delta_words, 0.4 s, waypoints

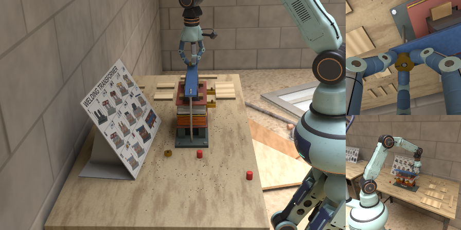R 54 581 1706, -1 100 0, -82 -1 -58, 20, tips 0 -18 146, 17 8 146, -15 10 146. Base. Camera 802, -2 43 90, 100 4 0

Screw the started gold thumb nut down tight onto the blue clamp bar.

R left 1 up 1 near 1 cw 49 close 15t500519490i476488485m522486486 B500500500
